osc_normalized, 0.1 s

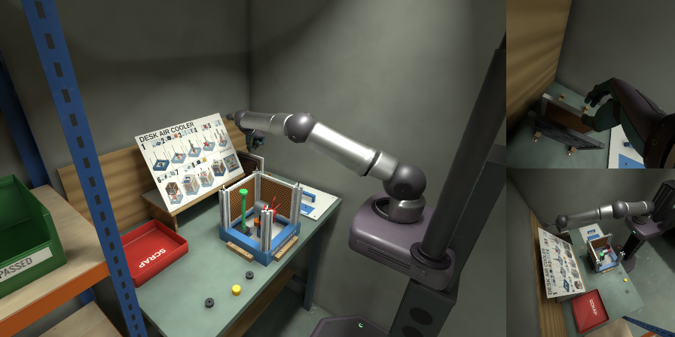R 770 -153 207, 17 -9 -98, 0 -100 9, 23, tips 16 28 125, 24 66 126, 6 66 126, -10 40 66, -22 39 60. Base. Camera -23 831 735, 56 -70 -46, -78 -63 1

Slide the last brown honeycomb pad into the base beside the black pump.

[0.002, -0.001, -0.009, 0.000, 0.000, 0.000, 0.53, 0.000, 0.000, 0.000, 0.000, 0.000, 0.000, 0.000, 0.000, 0.000, 0.000, 0.000, 0.000, 0.000, 0.000, 0.000, 0.000, 0.000, 0.000]
